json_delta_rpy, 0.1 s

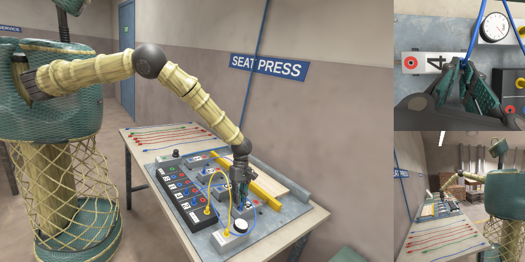R 947 -419 89, 9 -31 -95, -96 -27 0, 12. Base. Camera 688 -1067 649, 6 92 -38, 99 -1 12

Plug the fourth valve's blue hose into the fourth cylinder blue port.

{"arm": {"position": {"x": -0.5, "y": -0.5, "z": -3.0}, "grip": 0.00}}
